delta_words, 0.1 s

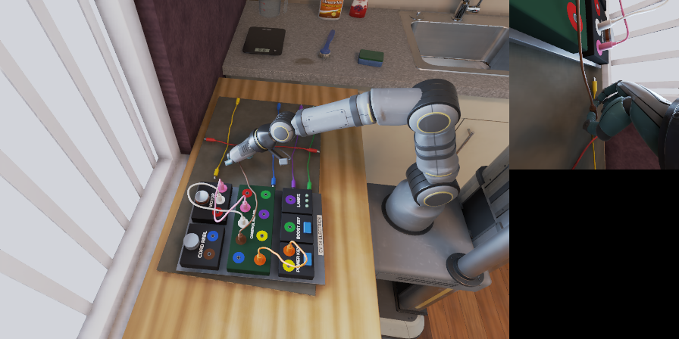R -58 691 571, -20 86 46, -92 0 -39, 1, tips 14 29 90, 16 48 92, 6 36 55. Base. Camera 1623, 0 79 61, 100 1 0

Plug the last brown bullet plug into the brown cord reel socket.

R up 5 close 1t501504498i500494497m500500499
